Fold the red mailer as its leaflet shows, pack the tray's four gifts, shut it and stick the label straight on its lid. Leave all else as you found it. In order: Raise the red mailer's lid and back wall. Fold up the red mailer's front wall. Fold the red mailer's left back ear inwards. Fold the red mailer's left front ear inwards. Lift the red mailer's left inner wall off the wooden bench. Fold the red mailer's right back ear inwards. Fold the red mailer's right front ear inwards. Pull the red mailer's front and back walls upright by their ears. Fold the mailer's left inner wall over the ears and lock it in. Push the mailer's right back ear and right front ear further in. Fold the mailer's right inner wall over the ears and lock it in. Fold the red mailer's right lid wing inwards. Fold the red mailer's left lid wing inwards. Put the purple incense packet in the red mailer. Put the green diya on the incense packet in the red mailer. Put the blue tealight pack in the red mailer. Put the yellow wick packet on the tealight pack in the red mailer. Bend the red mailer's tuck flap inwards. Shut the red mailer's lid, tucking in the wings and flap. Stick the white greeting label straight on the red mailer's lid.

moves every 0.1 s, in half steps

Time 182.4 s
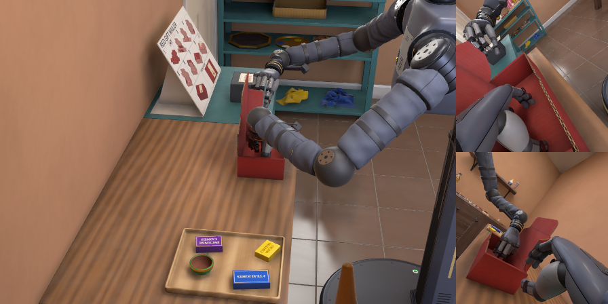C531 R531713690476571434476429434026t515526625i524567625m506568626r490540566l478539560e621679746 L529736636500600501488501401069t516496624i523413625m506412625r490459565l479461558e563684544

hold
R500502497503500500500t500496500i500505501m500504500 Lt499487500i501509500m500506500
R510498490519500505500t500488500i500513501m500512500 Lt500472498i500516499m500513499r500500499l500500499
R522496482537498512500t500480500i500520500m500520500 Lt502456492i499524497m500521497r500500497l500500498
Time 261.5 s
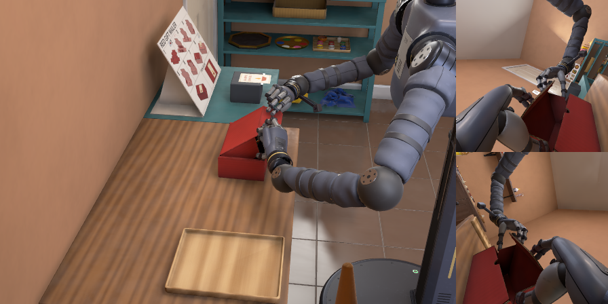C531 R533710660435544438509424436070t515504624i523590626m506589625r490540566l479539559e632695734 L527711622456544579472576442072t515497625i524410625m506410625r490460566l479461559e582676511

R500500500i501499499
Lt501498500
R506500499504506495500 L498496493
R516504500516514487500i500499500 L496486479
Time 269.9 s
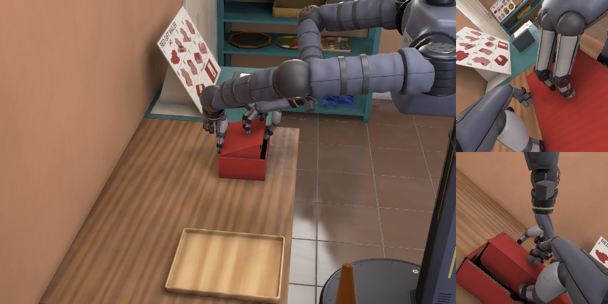C531 R523714642464593500407464499041t515517625i524572625m506574625r490540565l479539559e569654720 L495724645500600500497500400071t515496625i524410625m506410625r490460566l479461559e539640570

Rl501500497 Lt503501499
Rt500510498i499496499r500500497
Rl500501498
Rt500507499i500497500m500497500 Lt503501500
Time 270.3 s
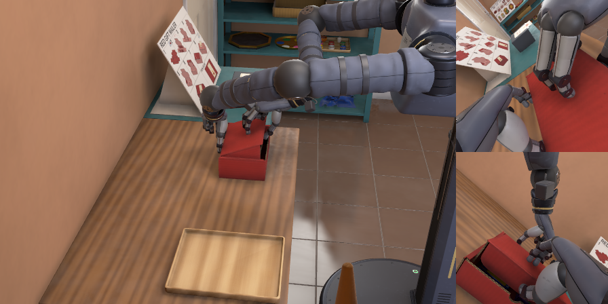C531 R523714642464593500407464499040t515517625i524572625m506573625r490540562l479540556e569654720 L495725645500600500497500400071t515496624i524410625m506410625r490460566l479461559e539640570

R502500504501500496500t500503500i500499500m500499500r500500501l500500501
R503496505501500493500t500499500i500501500m500501500
R503498505502500488500t500498500i500502500m500502500
R505500504501500486500t500498500i500504500m500504500 Li500501500
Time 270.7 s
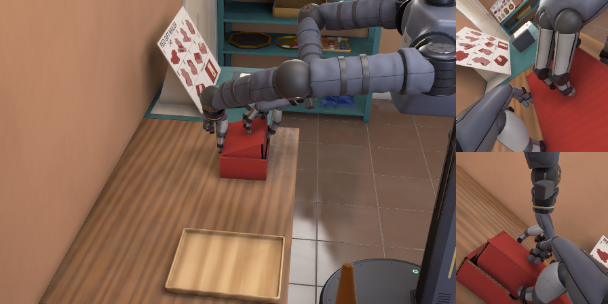C531 R524714642469595500405469499048t516512625i524574625m507576625r491540563l479540557e569653721 L495725645500600500497500400072t516496624i524410625m506410625r490460566l479461559e539640570

R505502504500500484500t499499500i500504500m500504500
R506504502500500484500t499493500i500513500m500512500r500500502l500500501
R507506501500500484500t499488499i499520499m499519499l500500502 Lt501500501
R510508500501500486500t500490499i499520499m499519499r500500502 Lt500500501
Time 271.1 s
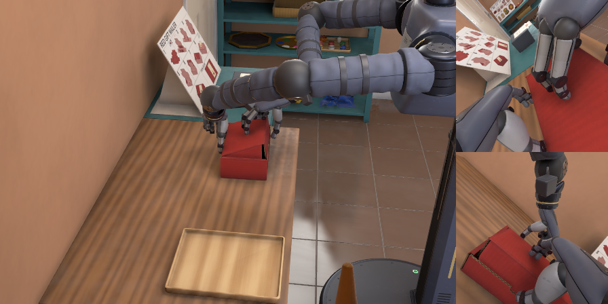C531 R526715643480598500402480499073t515504625i524592625m506592625r491540565l479539558e569652721 L496725645500600500497500400072t517497624i524411625m506410625r490460566l479461559e539640570

R510510500i499514498m500509499
R511512499500500497500t500499500i500500501m500499500r500500501e498500499
R511516499i500494501m500495501 Lt499500500
R514522498i501491501m500492501 Li500499500
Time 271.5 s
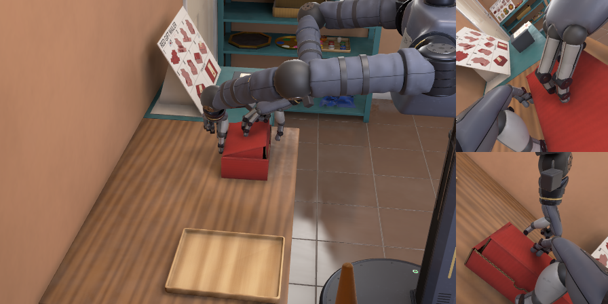C531 R528717643481598500402481499081t515501624i523597625m506597625r491540566l479540559e569652721 L496725645500600500497500400072t516497625i524411625m506410625r490460566l479461559e539640570

R513524500i500492501m500492501
R510520500i500494501m500493501
R508516499m500494501
R507510501i500497500m500494501
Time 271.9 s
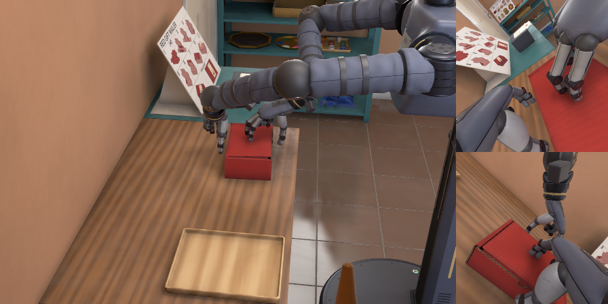C531 R529720642481598500402481499076t515501624i524590626m506594625r491540566l479540559e569654721 L496725645500600500497500400072t516497625i524410625m506410625r490460566l479461559e539640570

R509498502499500502500
R516488500501500506500i500499500m501493500
R532492495501500511500i500502500
R546504494500500516500i500503500m500502500e503522493
